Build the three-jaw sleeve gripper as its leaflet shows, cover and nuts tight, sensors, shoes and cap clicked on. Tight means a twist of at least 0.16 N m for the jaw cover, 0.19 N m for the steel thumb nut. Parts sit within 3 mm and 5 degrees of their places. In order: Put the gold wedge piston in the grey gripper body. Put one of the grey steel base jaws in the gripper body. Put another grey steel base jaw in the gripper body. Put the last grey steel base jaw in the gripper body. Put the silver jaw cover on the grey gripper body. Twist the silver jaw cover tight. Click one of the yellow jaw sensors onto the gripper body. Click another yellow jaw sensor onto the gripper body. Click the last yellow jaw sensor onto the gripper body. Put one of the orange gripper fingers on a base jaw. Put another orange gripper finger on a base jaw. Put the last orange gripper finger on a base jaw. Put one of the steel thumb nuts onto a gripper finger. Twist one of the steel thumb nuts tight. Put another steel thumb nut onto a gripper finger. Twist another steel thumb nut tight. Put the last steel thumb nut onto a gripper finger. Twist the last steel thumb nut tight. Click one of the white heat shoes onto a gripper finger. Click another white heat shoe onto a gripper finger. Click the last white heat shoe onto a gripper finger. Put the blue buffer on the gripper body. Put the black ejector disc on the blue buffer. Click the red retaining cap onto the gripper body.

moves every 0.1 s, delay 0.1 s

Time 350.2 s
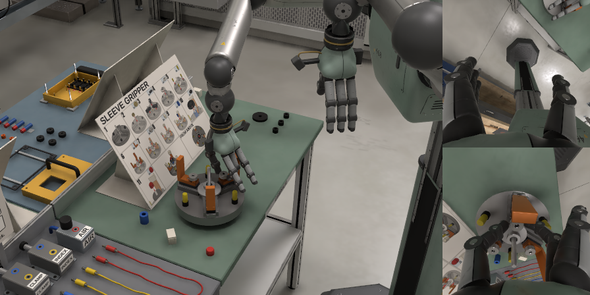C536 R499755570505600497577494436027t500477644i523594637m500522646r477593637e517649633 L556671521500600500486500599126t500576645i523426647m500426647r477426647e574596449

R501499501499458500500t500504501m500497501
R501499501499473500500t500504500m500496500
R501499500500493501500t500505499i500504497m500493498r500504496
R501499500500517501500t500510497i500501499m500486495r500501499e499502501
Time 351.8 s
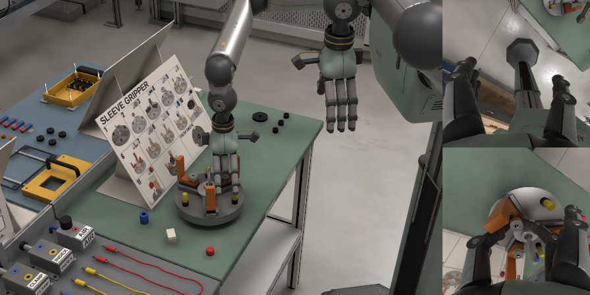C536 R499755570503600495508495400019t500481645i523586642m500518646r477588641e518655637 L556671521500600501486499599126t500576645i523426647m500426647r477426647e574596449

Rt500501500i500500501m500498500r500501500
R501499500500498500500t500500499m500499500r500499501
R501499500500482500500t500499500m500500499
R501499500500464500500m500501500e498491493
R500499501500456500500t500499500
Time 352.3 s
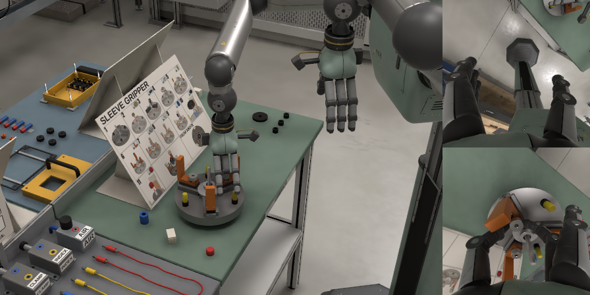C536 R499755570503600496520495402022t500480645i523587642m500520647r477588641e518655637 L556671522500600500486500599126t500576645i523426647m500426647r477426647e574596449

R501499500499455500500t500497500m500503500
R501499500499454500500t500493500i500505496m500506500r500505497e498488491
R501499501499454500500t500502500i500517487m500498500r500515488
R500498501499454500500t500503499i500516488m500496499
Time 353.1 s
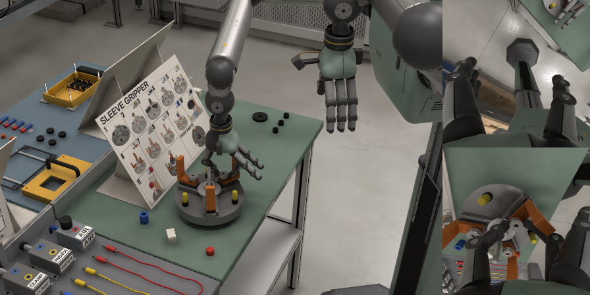C536 R499755570505600499599494488022t500480644i523601631m500519646r477600632e516646631 L556671521500600501486500599126t500576645i523426647m500426647r477426647e574596449

R501500501500536500500t500510497i500497502m500484494r500496503
R501500501500545500500t500512496i500495504m500482493r500492506
R501500500500547500500t500512496i500495504m500482493r500493506
R501500500501546500500i500496503r500496503
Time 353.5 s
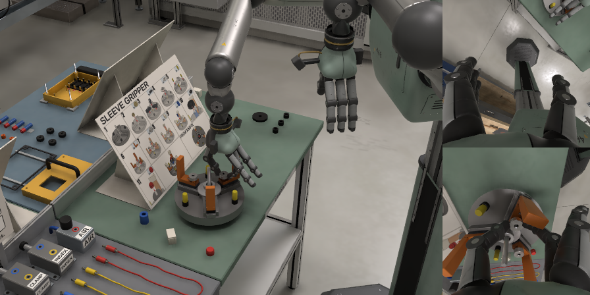C536 R499755570505600497585494447019t500481644i523594636m500517646r477595636e517649633 L556671521500600501486499599126t500576645i523426647m500426647r477426647e574596449

R501500500501545500500r500498501e501509503
R501500500500546500500i500498501r500498501
R501499500500542500500t500508497m500486495
R501500501500528500500t500503499i500501500m500495499r500501500
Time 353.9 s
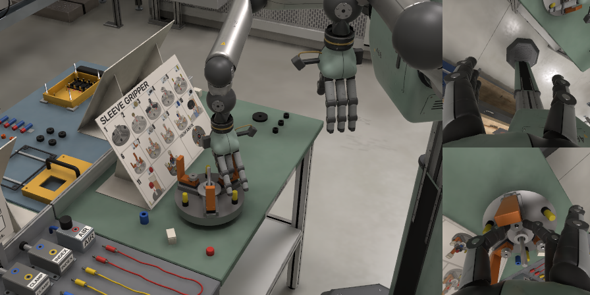C536 R499755570503600496532495405018t500481644i523590639m500517646r477590639e517653636 L556671521500600501486499599126t500576645i523426647m500426647r477426647e574596449

R501500501500507500500t500499500m500501500r500502499
R501500501500483500500i500501499
R501500500500464500500t500499500
R501499500500455500500t500499500m500500499e497489490
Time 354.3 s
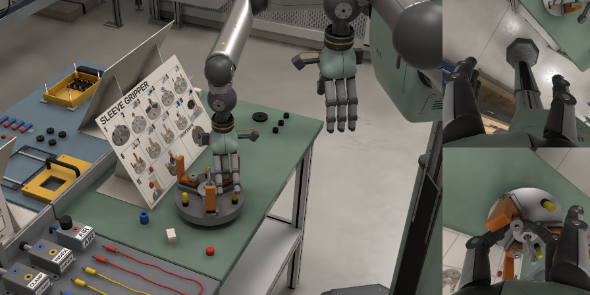C536 R499755570503600496519495402022t500480644i523590639m500520646r477591638e518655637 L556671522500600501486499599126t500576645i523426647m500426647r477426647e574596449

R501498500499453500500t500497500m500502500
R501499500499455500500t500493500i500508494m500506500r500503498
R501499501499455500500t500500501i500516487m500501501r500511491e497488490
R500499501499454501500t500503501m500497501r500511491
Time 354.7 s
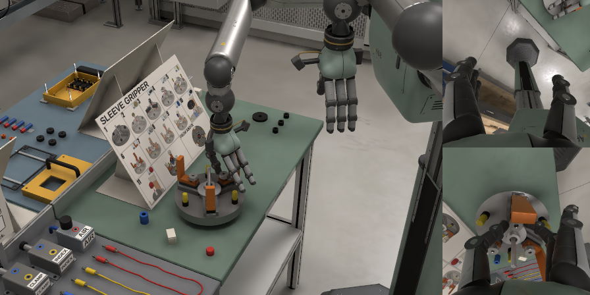C536 R499755570505600497571494430025t500478644i523586642m500521646r477591638e517650634 L556671521500600501486499599126t500576645i523426647m500426647r477426647e574596449

R500499501500457501500m500496500
R501499501500473500500t500501500m500498500
R501499500500492500500t500506498i500505496m500492498r500500499
R501499500500517500500t500511496i500501499m500485495r500496503
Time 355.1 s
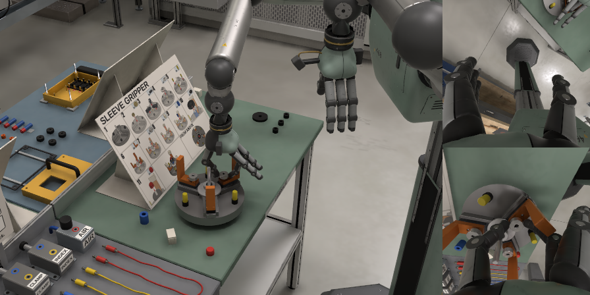C536 R499755570506600499599494488023t500479645i523597634m500520646r477602630e516646630 L556671521500600501486499599126t500576645i523426647m500426647r477426647e574596449

R502499500500536500500t500514495i500497502m500480492r500494505
R502499501500545500500t500512496i500493505m500482493r500494505e501511508
R501499501501546500500i500494505m500484494r500494505
R501499501501545500500t500510497i500493505m500486495r500493505
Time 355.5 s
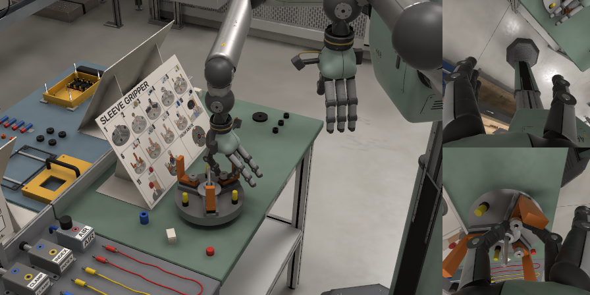C536 R499755570505600497585494447018t500481645i523595635m500517646r477597634e517649633 L556671522500600501486500599126t500576645i523426647m500426647r477426647e574596449

R501499500500546500500t500509497i500493504m500487495r500493504
R502499500500546500500t500508497i500495503m500488496r500493504e502509506
R501499500501543500500t500506498m500492497r500496502
R501500500501526500500t500502499i500502499m500497499r500502499
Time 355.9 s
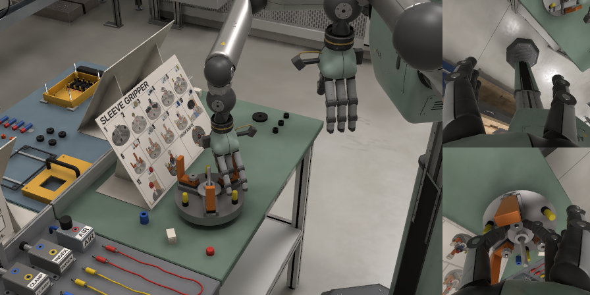C536 R499755570504600496539495408019t500481645i523588640m500518646r477589639e517654636 L556671521500600501486499599126t500576645i523426647m500426647r477426647e574596449

R501500500500507500500t500499500i500503498m500499500r500504498
R501499501499483500500m500501500r500504498
R501499501499464500500t500499500
R501499501500455501500t500499500m500501500
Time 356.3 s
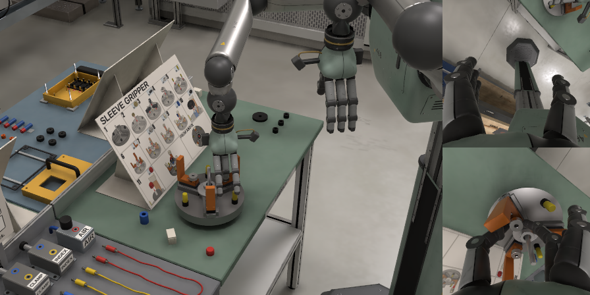C536 R499755570503600496519495402022t500480645i523590639m500519647r477591638e518655637 L556671521500600501486499599126t500576645i523426647m500426647r477426647e574596449

R501499500500454501500t500497500m500502500e498487491
R501499500500454500500t500493500i500504497m500506500r500504497
R500499500499455500500t500502500i500512491m500498500r500511491
R501499501499454500500t500503499m500496499r500510492
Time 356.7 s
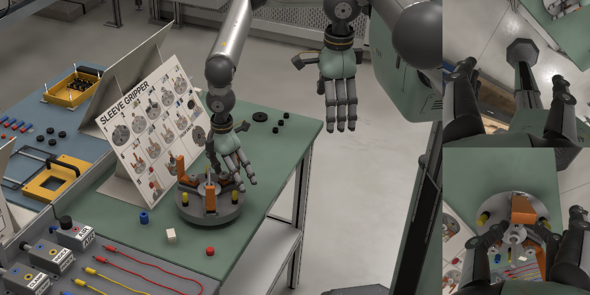C536 R499755570505600497576495436027t500477645i523591638m500522647r477592637e517650633 L556671521500600500486500599126t500576645i523426647m500426647r477426647e574596449

R501499501500457500500t500508498i500505496m500489497r500504497
R500499500500473500500t500502500i500503497m500499500r500503497
R501499500500492500500m500499500r500501499e498497496
R501499501500517500500t500505499i500499501m500491498r500498501
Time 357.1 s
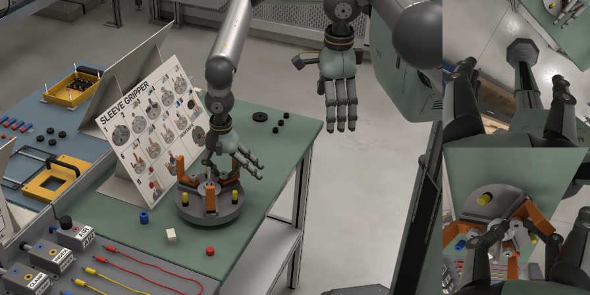C536 R499755570506600499599494488021t500480644i523600631m500519646r477601631e516646630 L556671521500600500486500599126t500576645i523426647m500426647r477426647e574596449

R501500501500536500500t500510497i500494505m500483494r500494505
R502500501500545500500t500512496m500482493r500494505e500511506
R501500501501546500500t500512496i500494505m500482493r500494505
R501500501501545500500i500494505m500483494r500493505
